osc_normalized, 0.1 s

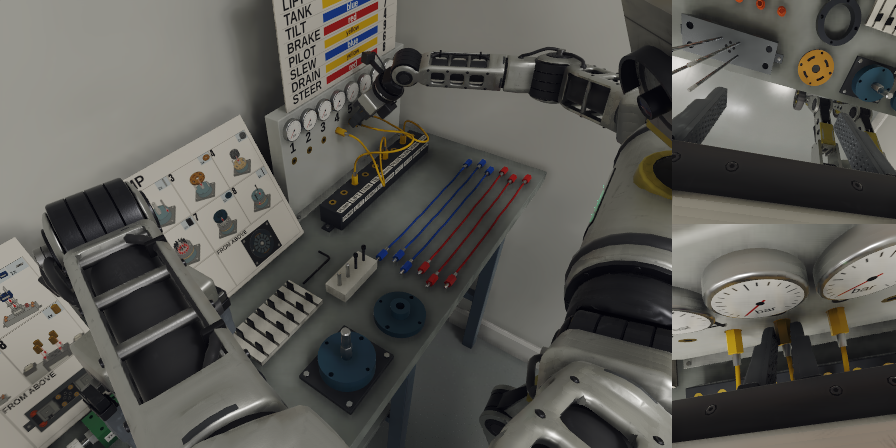R 672 -352 165, 63 -3 -78, -4 -100 0, 15. L 387 406 317, 0 0 -100, 0 -100 0, 110. Base. Camera 117 502 735, 44 -60 -67, -82 -57 -4

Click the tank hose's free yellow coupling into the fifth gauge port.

[0.002, 0.001, 0.003, 0.000, 0.000, 0.000, 1.00, 0.000, 0.000, 0.000, 0.000, 0.000, 0.000, -1.00, 0.000, 0.000, 0.000]
